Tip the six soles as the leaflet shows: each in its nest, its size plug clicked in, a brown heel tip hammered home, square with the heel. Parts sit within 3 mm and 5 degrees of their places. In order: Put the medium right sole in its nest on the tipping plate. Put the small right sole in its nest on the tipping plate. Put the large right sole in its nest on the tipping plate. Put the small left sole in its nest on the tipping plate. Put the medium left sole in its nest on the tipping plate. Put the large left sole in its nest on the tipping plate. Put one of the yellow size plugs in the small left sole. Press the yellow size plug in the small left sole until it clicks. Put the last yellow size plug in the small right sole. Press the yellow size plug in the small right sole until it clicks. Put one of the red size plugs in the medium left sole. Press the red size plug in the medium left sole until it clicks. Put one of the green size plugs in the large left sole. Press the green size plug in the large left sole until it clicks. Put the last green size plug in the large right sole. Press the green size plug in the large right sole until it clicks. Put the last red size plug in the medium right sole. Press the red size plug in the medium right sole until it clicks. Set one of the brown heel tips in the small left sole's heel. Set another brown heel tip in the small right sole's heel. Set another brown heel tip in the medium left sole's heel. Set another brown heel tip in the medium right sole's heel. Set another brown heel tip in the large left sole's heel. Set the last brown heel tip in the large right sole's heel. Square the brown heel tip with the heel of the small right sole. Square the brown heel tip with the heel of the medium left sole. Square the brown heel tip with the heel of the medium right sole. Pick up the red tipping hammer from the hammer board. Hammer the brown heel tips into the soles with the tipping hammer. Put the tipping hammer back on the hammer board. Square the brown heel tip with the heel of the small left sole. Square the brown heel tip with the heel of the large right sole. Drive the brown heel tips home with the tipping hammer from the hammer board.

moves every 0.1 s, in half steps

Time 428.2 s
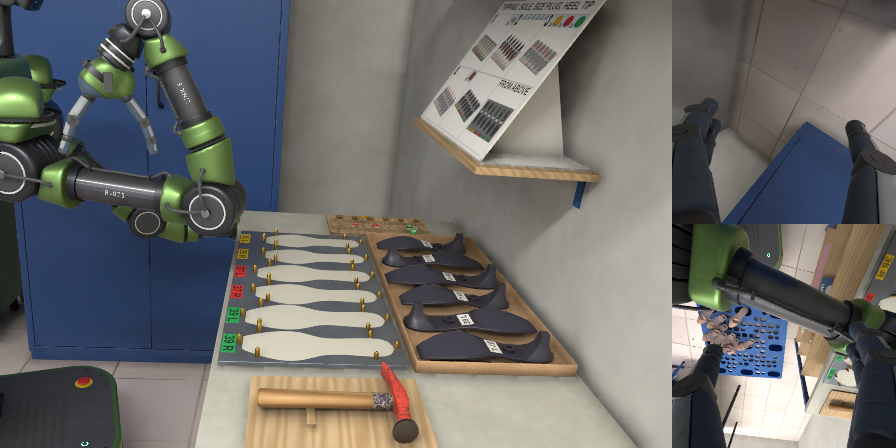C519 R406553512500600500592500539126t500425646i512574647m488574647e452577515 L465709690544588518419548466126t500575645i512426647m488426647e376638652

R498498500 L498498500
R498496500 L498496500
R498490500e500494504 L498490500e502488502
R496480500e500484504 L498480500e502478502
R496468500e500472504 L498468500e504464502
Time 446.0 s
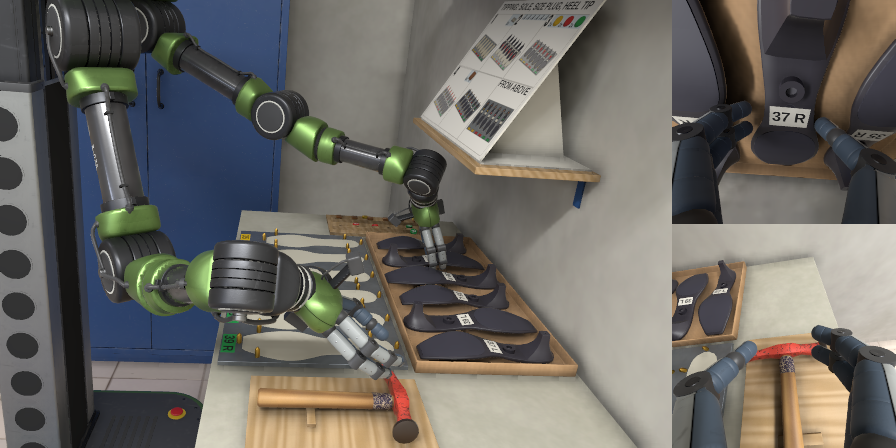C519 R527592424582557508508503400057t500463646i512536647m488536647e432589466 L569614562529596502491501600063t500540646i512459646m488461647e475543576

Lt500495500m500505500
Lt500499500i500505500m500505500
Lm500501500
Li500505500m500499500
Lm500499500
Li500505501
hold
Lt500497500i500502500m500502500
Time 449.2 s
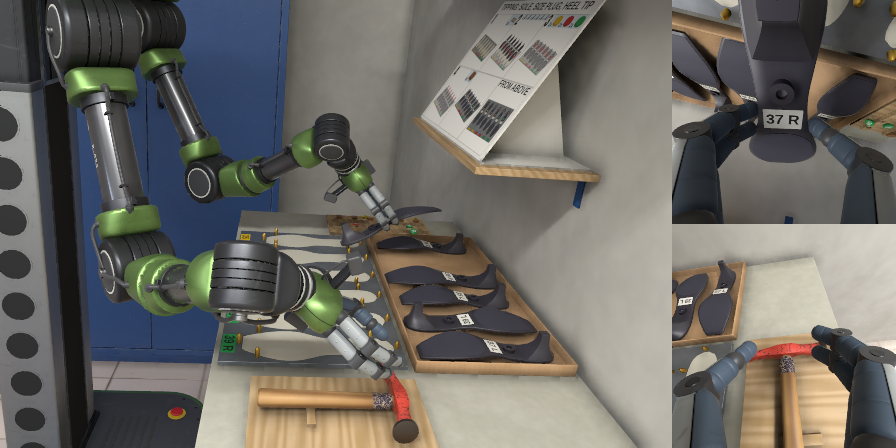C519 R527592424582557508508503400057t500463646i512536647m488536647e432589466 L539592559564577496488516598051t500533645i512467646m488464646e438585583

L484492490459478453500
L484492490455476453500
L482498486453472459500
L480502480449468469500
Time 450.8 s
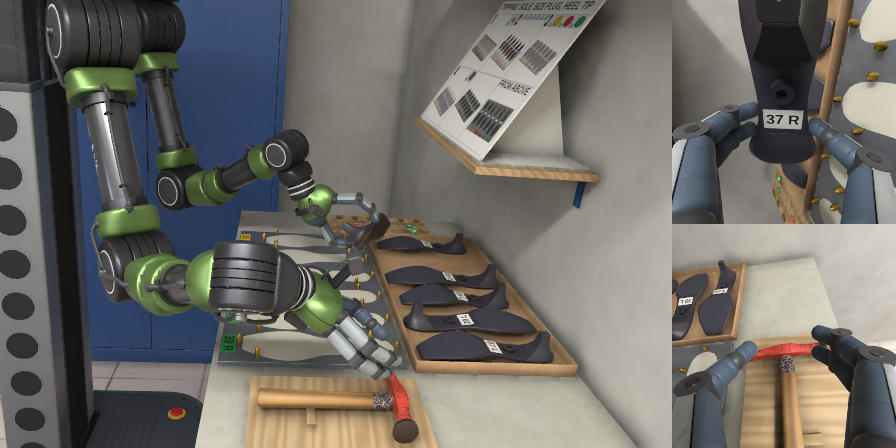C519 R527592424582557508508503400057t500463646i512536647m488536647e432589466 L526594541591540490459591491051t500533645i512467646m488464646e418594592

L477484467457482537500
L479474469465484539500
L479464471461486529500
L477460473452484517500
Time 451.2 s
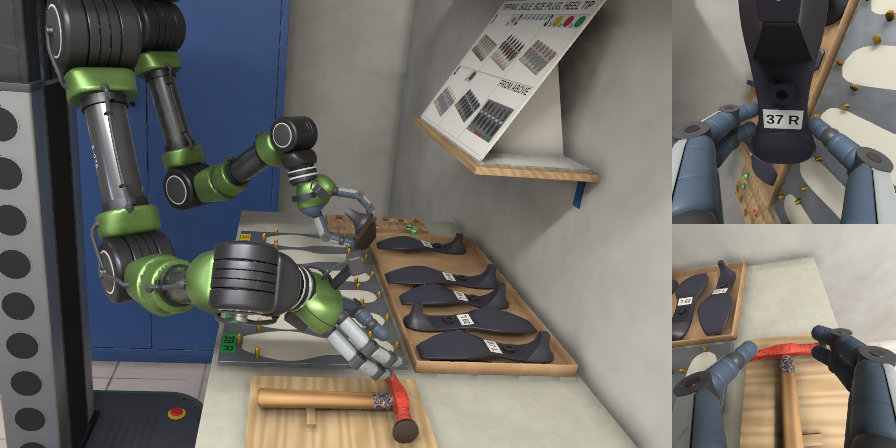C519 R527592424582557508508503400057t500463646i512536647m488536647e432589466 L523590536583554488445577468051t500533645i512467646m488464646e424592589

L475466471450480519500
L475478469453478529500
L477490465459476543500
L479502465465474551500
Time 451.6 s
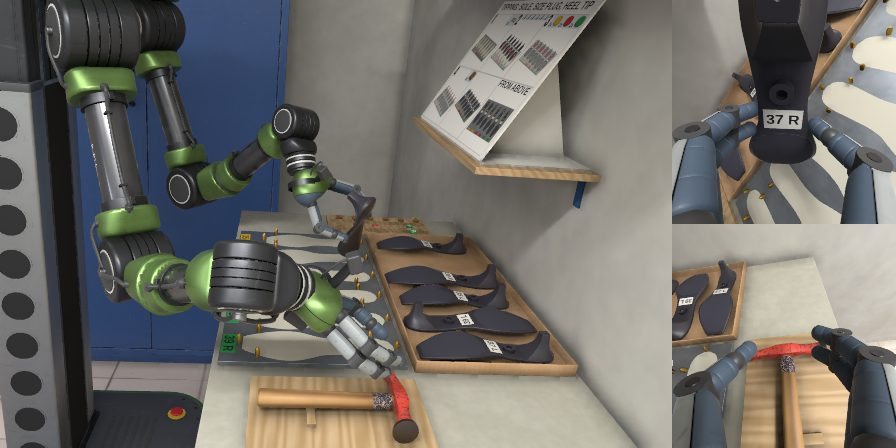C519 R527592424582557508508503400057t500463646i512536647m488536647e432589466 L519587530576563483440556443051t500533645i512467646m488464646e426591589

L479502465469472555500
L477500467473470555500
L477498467477468557500
L477502467479464558500
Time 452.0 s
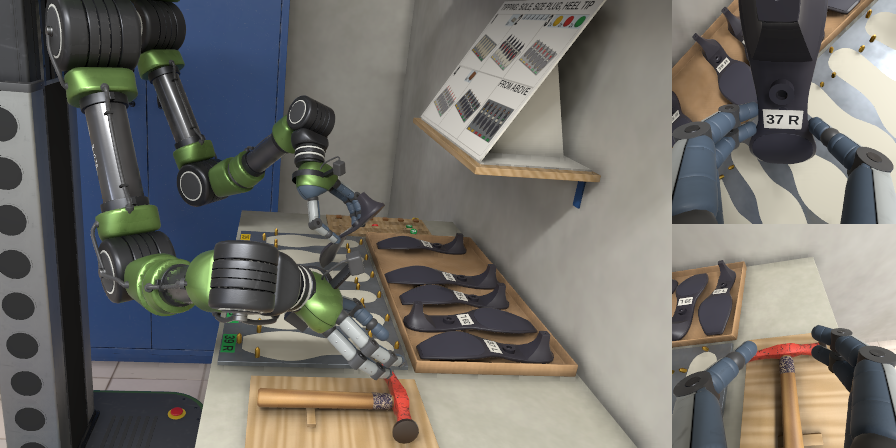C519 R527592424582557508508503400057t500463646i512536647m488536647e432589466 L515588525556581484439527426051t500533645i512467646m488464646e433588585

L479508467483462558500
L481512470485460556500
L481516470487458556500
L481518470489456554500
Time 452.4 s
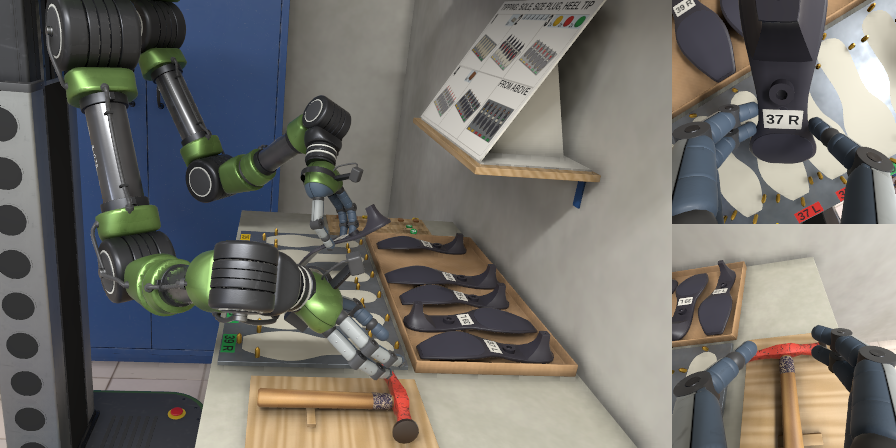C519 R527592424582557508508503400057t500463646i512536647m488536647e432589466 L512591519531594486453503412051t500533645i512467646m488464646e439584581

L481518470493454552500
L481518470495452550500
L481516470501450550500
L481520472505450548500
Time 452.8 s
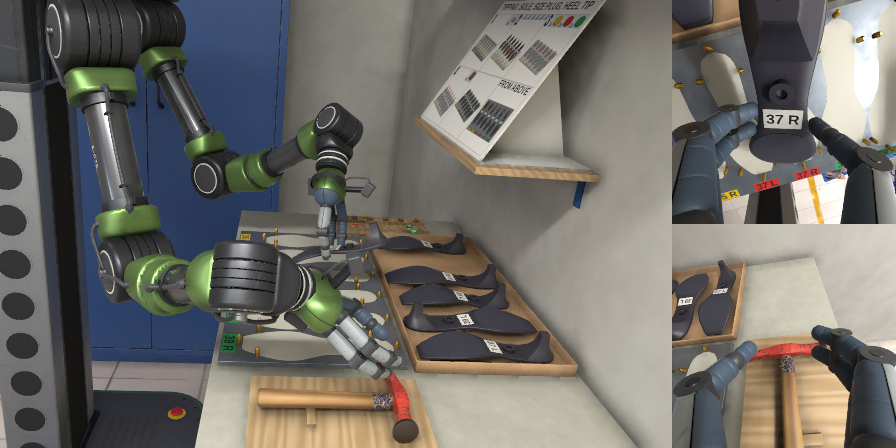C519 R527592424582557508508503400057t500463646i512536647m488536647e432589466 L508594514507599490479491403051t500533645i512467646m488464646e443581579

L483526472511454546500
L485538476515458544500
L490550482515470536500
L494556492511482526500
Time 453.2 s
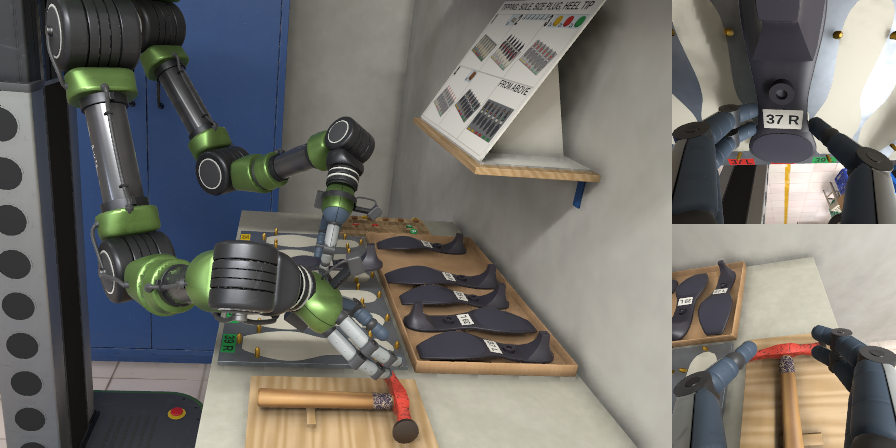C519 R527592424582557508508503400057t500463646i512536647m488536647e432589466 L506601511484599497502497400051t500533645i512467646m488464646e446577575

L496544498508492514500
hold
hold
hold
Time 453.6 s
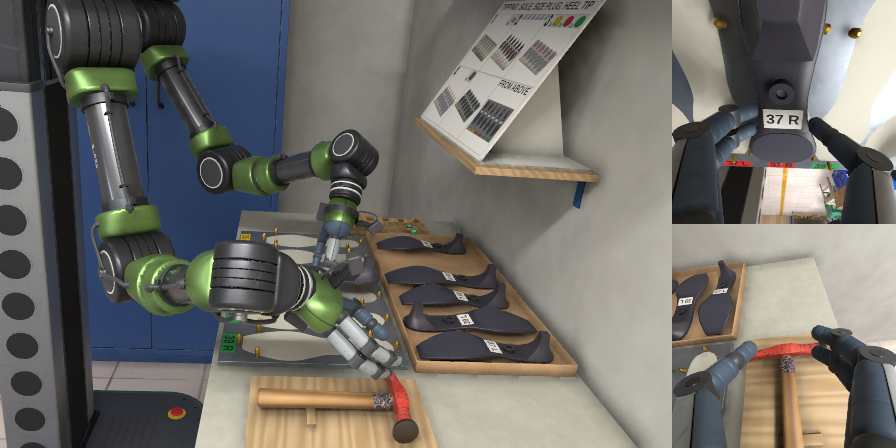C519 R527592424582557508508503400057t500463646i512536647m488536647e432589466 L506606510480598499504500400051t500533645i512467646m488464646e447576574

hold
L498508498500502504500
L498516496502504508500
L498524494504504510500
L498526496
